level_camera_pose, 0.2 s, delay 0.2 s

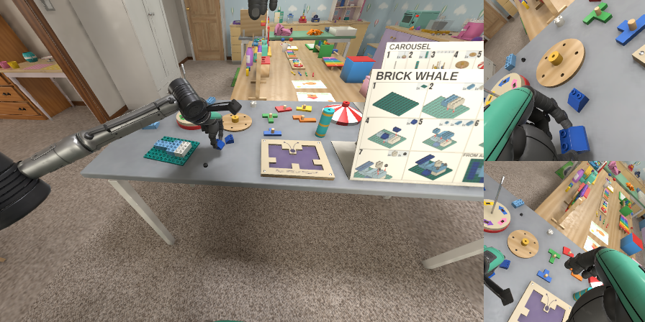R 20 8 328, 0 100 0, 8 0 100, 96, tips 15 -12 123, 21 106 124, 4 106 125, -13 107 122, -28 104 102. L -92 345 447, 1 100 -1, -14 -1 -99, 13, tips 12 -26 124, 20 -66 125, 6 -44 67, -10 -41 59, -21 -40 53. Base. Head 5 28. Camera 402, -2 70 71, 100 2 0
R505502332500600500508500600096t500500500i500500500m500500500r500500500l500500500 L477586362501600499486499401013t500500500i500500500m500500500r500500500l500500500 B500500500 E500500

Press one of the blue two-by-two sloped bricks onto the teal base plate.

L465586378501600501543500410000t509470489i500530487m500499497r499499497l500499498
